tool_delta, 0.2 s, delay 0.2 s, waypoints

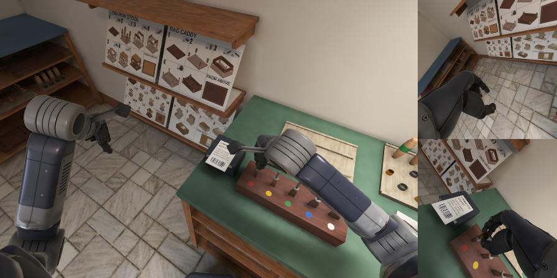R 153 502 335, 1 100 0, 13 -1 99, 12, tips 15 34 124, 24 62 125, 6 60 125, -10 43 56, -22 41 51. L -290 446 363, 0 100 0, 38 0 -92, 17, tips 15 -25 125, 15 -69 126, 6 -43 74, -10 -41 66, -21 -39 59. Base. Camera 650, 0 76 65, 100 0 0

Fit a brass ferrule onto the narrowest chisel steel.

R501500499501501500488t502513496i499493498m500493497r500500500l501500500 L500500500500500500499t500501500i500500500m500500500r500500500l500500500 B500500500
